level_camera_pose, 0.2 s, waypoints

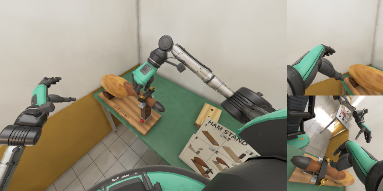R -6 372 362, -10 98 14, -77 1 -64, 13, tips 15 27 124, 15 67 126, 6 43 74, -10 40 66, -22 39 59. L -337 336 336, 21 57 80, 59 58 -57, 93, tips 15 7 124, 21 -100 125, 4 -101 126, -12 -101 122, -27 -99 105. Base. Head -16 48. Camera 725, 0 74 67, 100 0 0
R499593340490598514423501436013t500500500i500500500m500500500r500500500l500500500 L416584334521557580559558443093t500500500i500500500m500500500r500500500l500500500 B500500500 E500500

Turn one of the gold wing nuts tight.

R499586339490599514423501436013l501500500 Ll499499499
